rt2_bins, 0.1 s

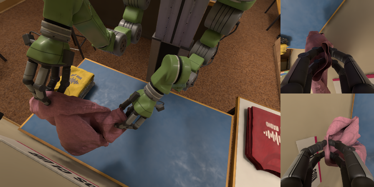R 682 -189 1287, 69 0 -72, -72 0 -69, 0, tips 18 -6 148, 18 10 147, -18 6 147, -18 -11 148. L 624 -5 1146, 59 -39 -70, 74 61 29, 0, tips 18 3 147, 18 -12 147, -18 -11 148, -18 4 148. Base. Camera 763 94 1615, -51 -17 -85, -40 91 6

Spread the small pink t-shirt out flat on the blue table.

0 128 128 128 128 128 128 255 128 128 128 128 128 128 128 128 128 128 128 128 131 134 135 139 128 124 254 128 128 128 128 128 128 128 128 128 128 128 128 128 128 128
